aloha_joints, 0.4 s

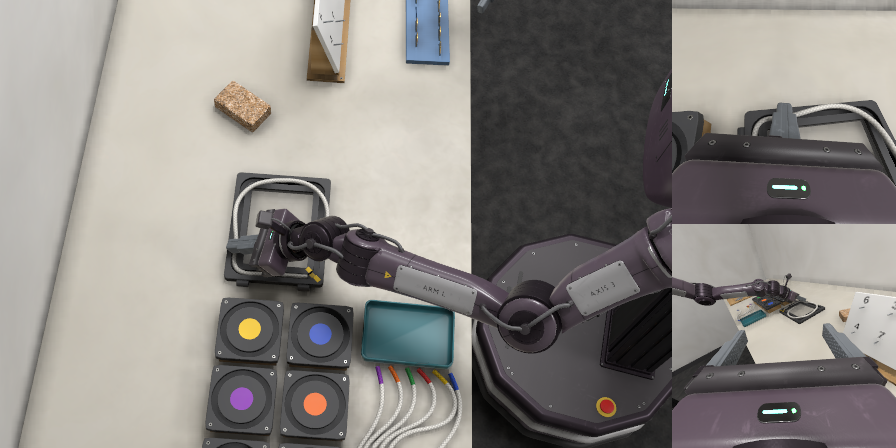R joints 40 82 -62 98 -9 55 -110, 505 -248 221, 30 94 -15, 93 -32 -17, 110. L joints 40 25 -37 56 -12 -29 -131, 775 269 30, 80 1 -60, 1 -100 0, 0. Torso joints 750. Camera 477 867 1467, 8 -43 -90, -97 -26 3
[0.702, 0.441, -0.653, 0.971, -0.214, -0.511, -2.281, 0.00, 0.705, 1.433, -1.085, 1.719, -0.149, 0.956, -1.912, 1.00, 0.750]

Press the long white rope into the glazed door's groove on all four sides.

[0.647, 0.476, -0.629, 1.200, -0.237, -0.734, -2.197, 0.00, 0.704, 1.434, -1.085, 1.719, -0.149, 0.956, -1.912, 1.00, 0.750]
